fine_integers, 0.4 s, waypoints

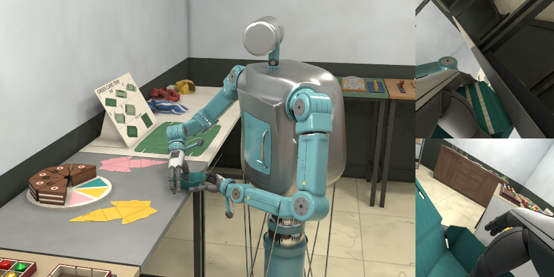R 392 -91 825, -6 33 -94, 62 76 22, 96, tips 14 -11 122, 21 106 124, 4 106 125. L 335 -111 824, 82 -56 -5, 56 83 -3, 96, tips 16 6 122, 21 -105 121, 4 -110 119. Base. Camera 990 1576 1598, -37 -88 -31, -92 39 0
39226,-9126,82478,-9444,-27826,-4423,9600,1448,-1081,12175,2120,10576,12420,405,10648,12524,33508,-11095,82361,4563,15733,-4883,9600,1640,649,12220,2076,-10514,12086,442,-11014,11909,0,0,0

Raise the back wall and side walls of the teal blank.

39268,-9120,82062,-9398,-27844,-4651,9600,1297,-701,12260,2123,10560,12426,403,10630,12534,33450,-11155,82382,4593,15764,-4878,7083,1436,-1178,12658,2112,-8860,12873,445,-9808,12619,-11,-3,-1
